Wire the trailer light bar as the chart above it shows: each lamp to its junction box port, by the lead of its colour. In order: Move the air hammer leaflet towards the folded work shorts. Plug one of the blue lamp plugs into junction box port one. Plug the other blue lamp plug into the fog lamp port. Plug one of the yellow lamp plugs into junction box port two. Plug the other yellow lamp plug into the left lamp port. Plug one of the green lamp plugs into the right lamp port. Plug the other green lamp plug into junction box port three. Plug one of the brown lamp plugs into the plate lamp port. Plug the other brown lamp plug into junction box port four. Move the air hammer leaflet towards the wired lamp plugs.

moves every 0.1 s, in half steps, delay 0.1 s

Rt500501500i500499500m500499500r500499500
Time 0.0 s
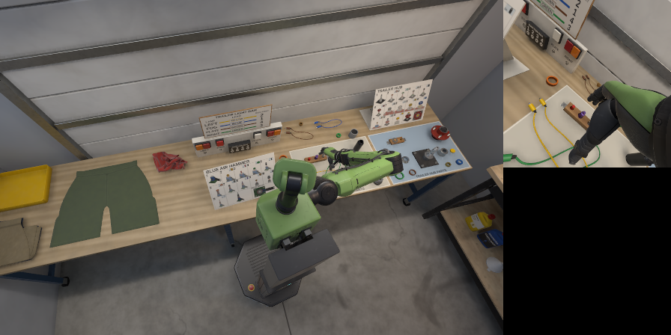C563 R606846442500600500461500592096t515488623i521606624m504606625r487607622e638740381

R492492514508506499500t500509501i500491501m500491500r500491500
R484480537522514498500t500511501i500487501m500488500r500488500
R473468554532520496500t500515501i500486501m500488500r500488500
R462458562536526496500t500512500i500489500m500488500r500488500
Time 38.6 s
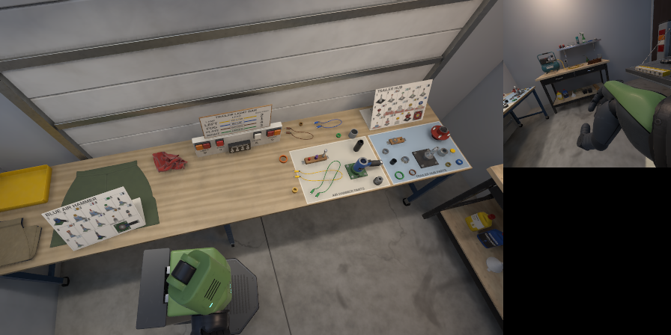C563 R545832158530564570595483474016t517525606i517569607m506544574r490540566e459760148

B553501527
R501500502 B558501530
B562502533
B565502535
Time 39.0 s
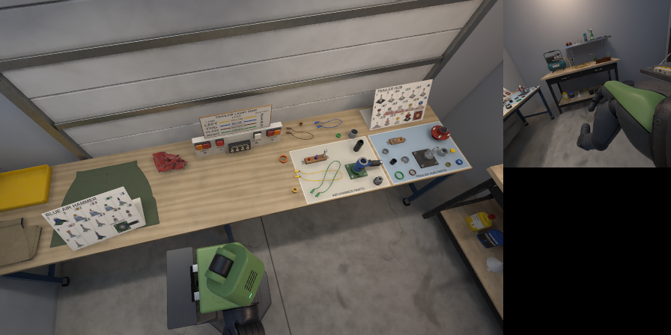C563 R579832171524564573597483483016t517525606i517569607m506544574r490540566e491760152

B568502536
B570502536
B572503538
B574503538
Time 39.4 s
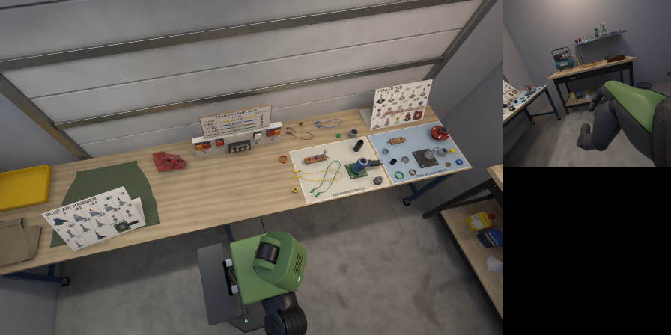C563 R616832189516564575598484493016t517525606i517569607m506544574r490540566e531760161

B576503538
B576503538
B577503540
B577503539
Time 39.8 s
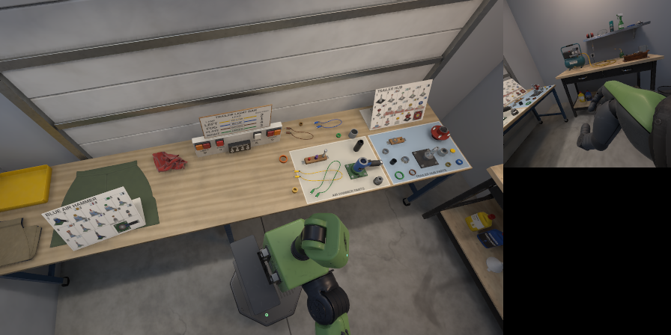C563 R656832214507564576599484505016t517525606i517569607m506544574r490540566e574760176

B576503539
B575503539
B574503538
B572503537
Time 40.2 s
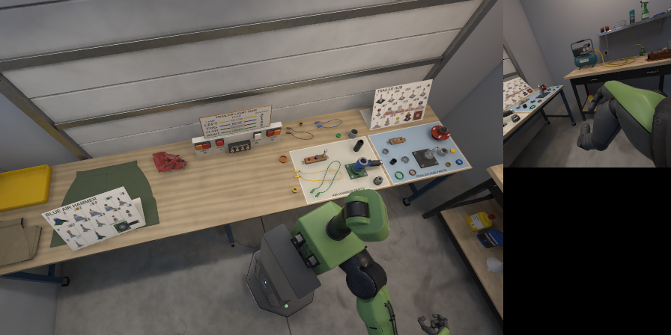C563 R692832244498564577597484516016t517525606i517569607m506544574r490540566e616760197

B570503536
B568502534
B565502532
B562502532
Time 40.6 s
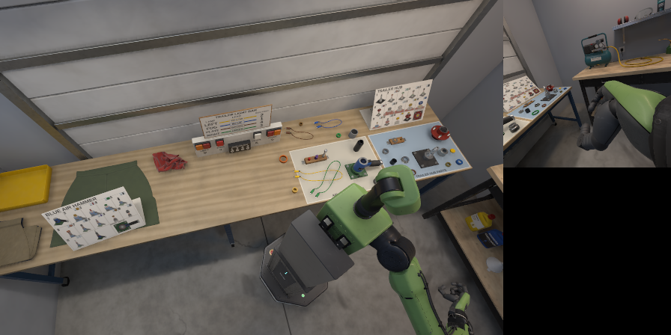C563 R723832275490564576595484527016t517525606i517569607m506544574r490540566e652760220

B558502531
B554502527
B550501525
B545501522
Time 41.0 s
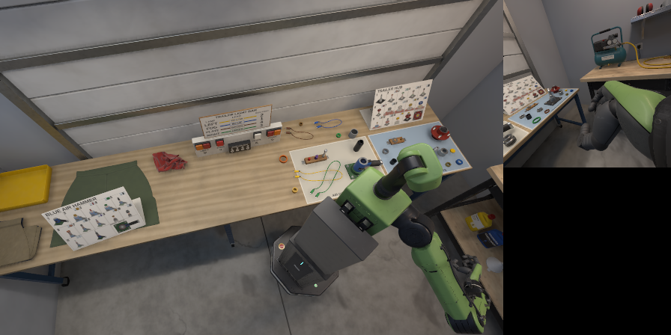C563 R746832304483564575592484536016t517525606i517569607m506544574r490540566e680760242

B540501521
B535501519
R498500498 B530501515
B525501512
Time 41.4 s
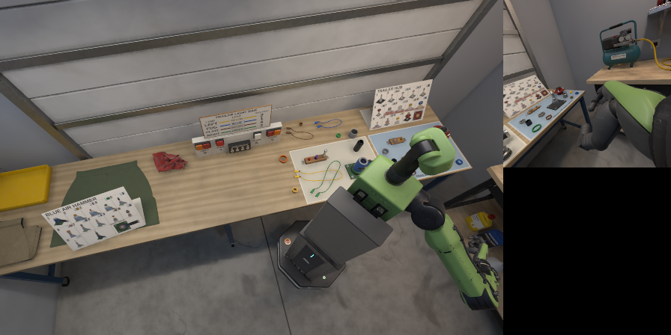C563 R760832325478564573590484541016t517525606i517569607m506544574r490540566e698760259

B519501509
B513500506
B507500504
hold
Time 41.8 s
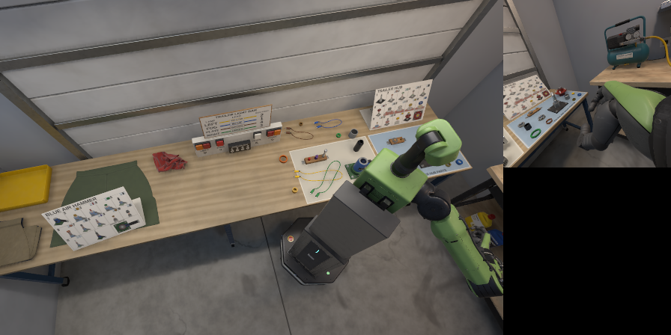C563 R767832335476564573589484544016t517525606i517569607m506544574r490540566e707760267

B500500506
B500500511
B500500517
B500500523
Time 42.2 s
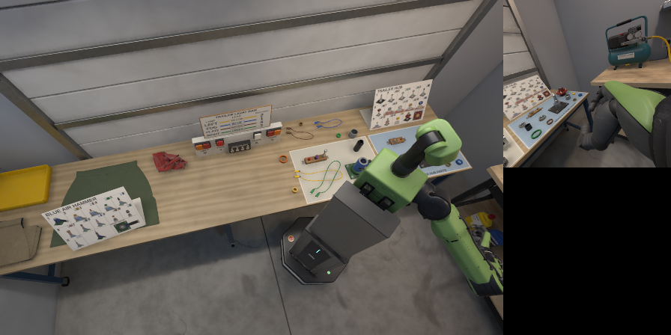C563 R767832337475564573588483545016t517525606i517569607m506544574r490540566e708760269

B500500528
R499498502 B500500533
B500500537
B500500542
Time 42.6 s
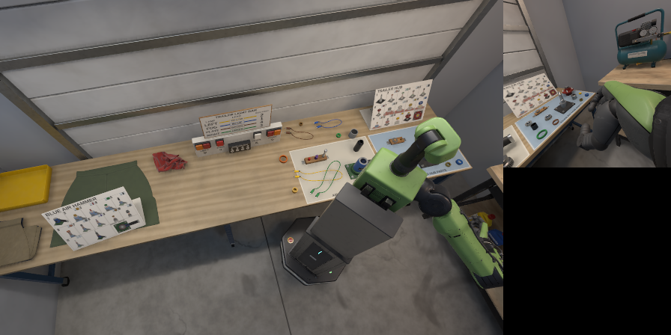C563 R768832348470564570584484551016t517525606i517569607m506544574r490540566e714760276

R499500502 B500500547
B500500552
B500500557
B500500561
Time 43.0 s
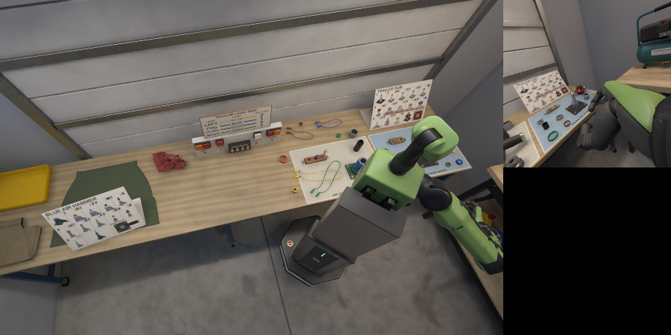C563 R767831369460564566576484562016t517525606i517569607m506544574r490540566e723760290

B500500565
R499500502 B500500569
B500500572
B500500575
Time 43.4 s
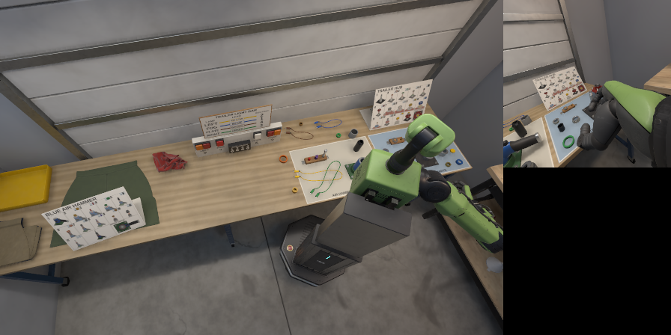C563 R762831392450564558565484574016t517525606i517569607m506544574r490540566e733760310

B499500578
R497498500 B499501581
R497498500 B500501584
B500501585
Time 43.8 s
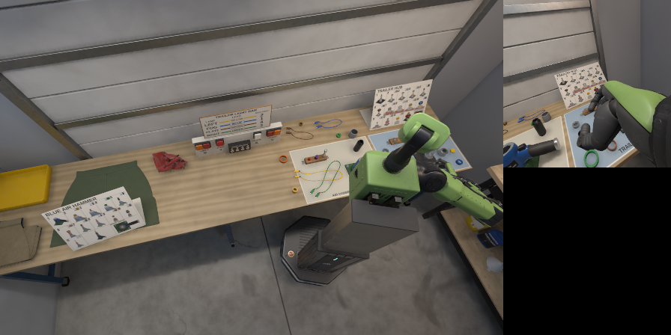C563 R746831427437564544545484588016t517525606i517569607m506544574r490540566e738760337

B500501586
B500501588
B500501589
B500501589
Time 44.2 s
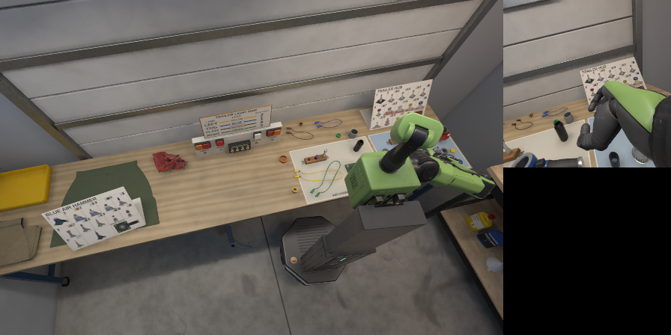C563 R722831457428564526521484596016t517525606i517569607m506544574r490540566e738760368

B499501589
B499501589
B499501589
B500501588
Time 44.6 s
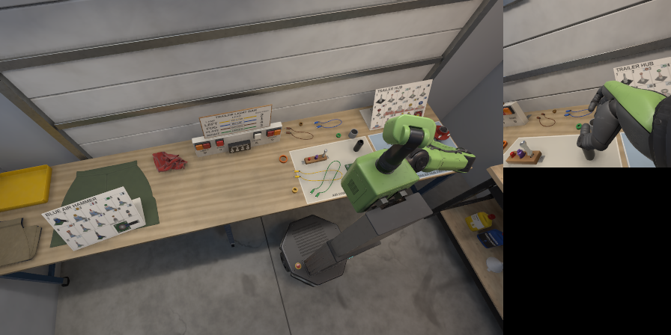C563 R691831479424564507495484599016t517525606i517569607m506544574r490540566e729760397

B500501587
R498500500 B500501584
B499501581
B499501579
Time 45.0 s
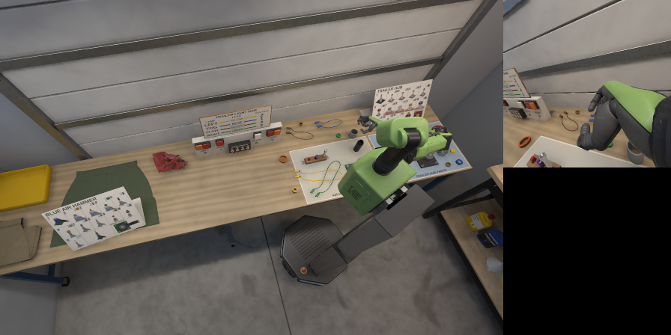C563 R656831494424564488471484594016t517525606i517569607m506544574r490540566e713760424

B499501577
B499501574
R500500500 B499501570
B499501567
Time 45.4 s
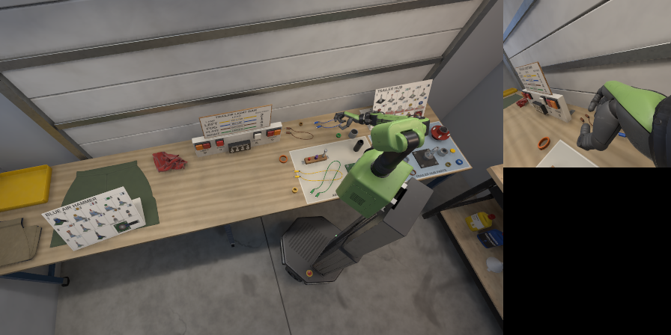C563 R623831498429564471450484585016t517525606i517569607m506544574r490540566e694760443

B500501562
B500501558
B499501553
R500500500 B499501548
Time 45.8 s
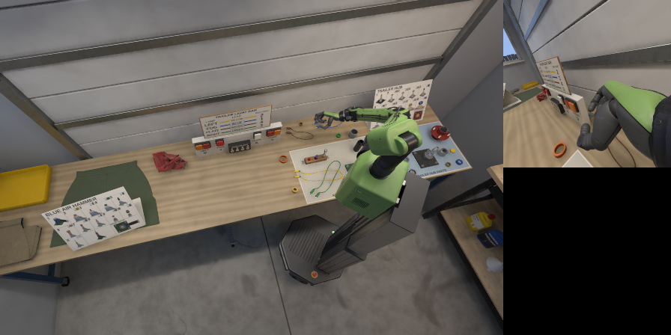C563 R595831496436564458435484574016t517525606i517569607m506544574r490540566e675760456

B499501545
B499501539
R500500500 B499501534
B500501529
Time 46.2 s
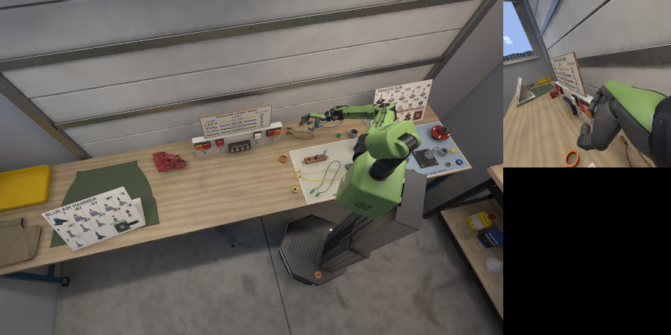C563 R576831492442564450426484565016t517525606i517569607m506544574r490540566e661760462

R502500501 B500501523
B499501517
B499501511
R503500500 B499501507
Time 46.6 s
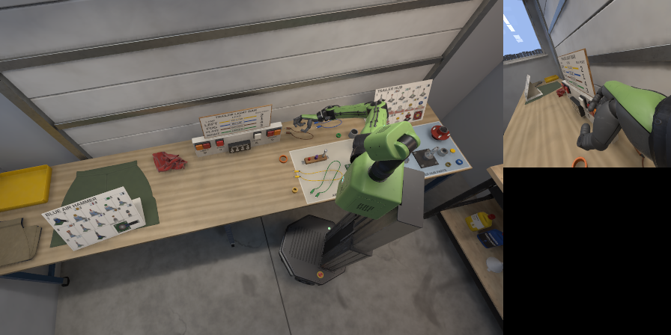C563 R566832489445564447422484560016t517525606i517569607m506544574r490540566e653760465

hold
hold
hold
B500500500
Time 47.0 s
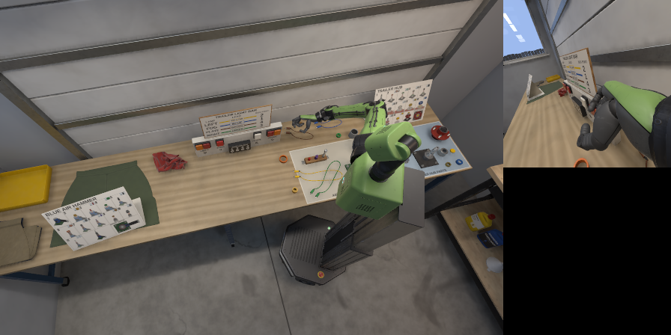C563 R565832488446564446421484559016t517525606i517569607m506544574r490540566e652760465

R500506500
R500514500e500516500
R500526500e500526500
R500534500e500534500
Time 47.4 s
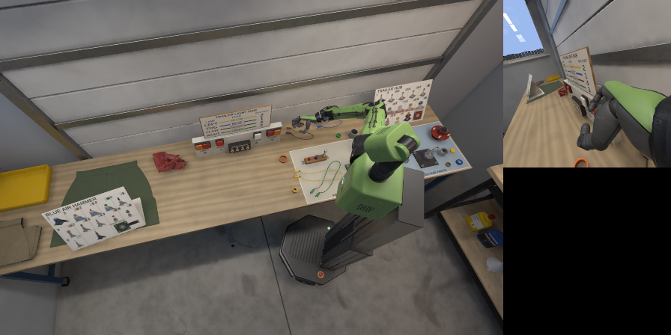C563 R564833488446564446421484559016t517525606i517569607m506544574r490540566e652762465

R500544500e501544498
R498552499e503550497
R497558500e502554494
R497554500e501552496
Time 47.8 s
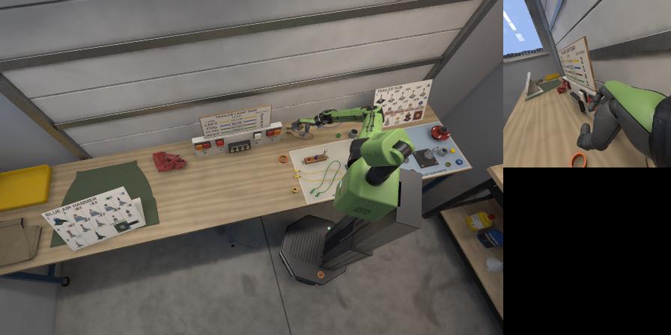C563 R565842488446564446421483559016t517525606i517569607m506544574r490540566e652771465

R499552502e501548498
R499548502e500546500
R499548502e500546500
R497548500e500546500
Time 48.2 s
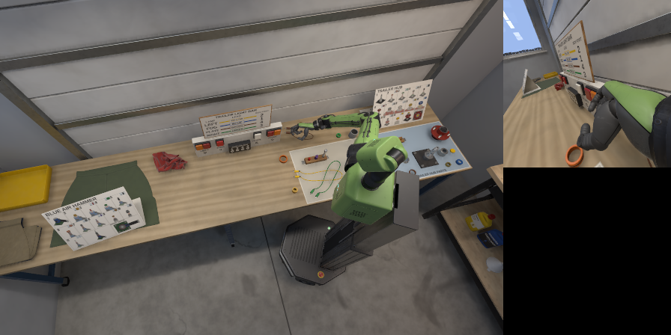C563 R565853488445565447422483560016t517525606i517569607m506544574r490540566e652781464

R497548500e500546500
R499550502e501548498
R499550502e501548498
R499550502e500546500
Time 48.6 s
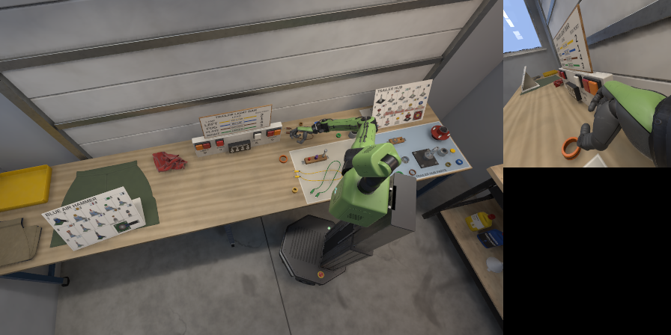C563 R565863488445565447422483560016t517525606i517569607m506544574r490540566e652791464

R496550502e501548498
R496548502e500546500
R497548500e500546500
R499550502e500546500
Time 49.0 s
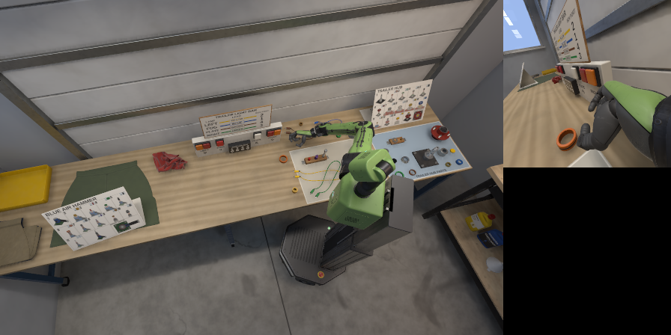C563 R565873488445565447422483560016t517525606i517569607m506544574r490540566e652801464

R499550502e501546498
R499548502e500546500
R497546500e500544500
R499542502e497540503
